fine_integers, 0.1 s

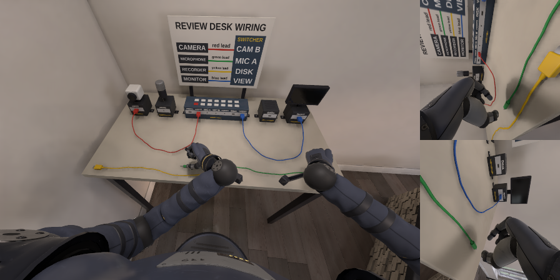R 448 -383 905, 7 -70 -71, 100 5 5, 14, tips 15 26 124, 15 67 126, 6 43 74, -10 40 66, -21 39 60. L 420 123 905, 0 70 -71, -100 -6 -6, 14, tips 15 -27 125, 15 -67 126, 7 -43 74, -10 -40 67, -21 -39 60. Camera 125 8 1428, 61 7 -79, 11 -99 0
44845,-38330,90484,17228,17668,-6478,1441,1490,2591,12429,1546,6746,12562,609,4320,7396,-991,4011,6575,-2121,3934,5955,42022,12287,90503,-18213,16829,6934,1382,1524,-2656,12460,1537,-6737,12560,660,-4339,7405,-970,-4025,6656,-2072,-3865,5958

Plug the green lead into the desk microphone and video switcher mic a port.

44875,-38542,90170,17214,17682,-6480,1090,1490,2891,12379,1496,6396,12512,602,4333,7421,-998,4055,6526,-2092,3938,5959,41964,12362,90197,-18191,16839,6936,1000,1524,-3056,12410,1537,-6387,12510,619,-4341,7353,-979,-4101,6606,-2126,-3870,5969
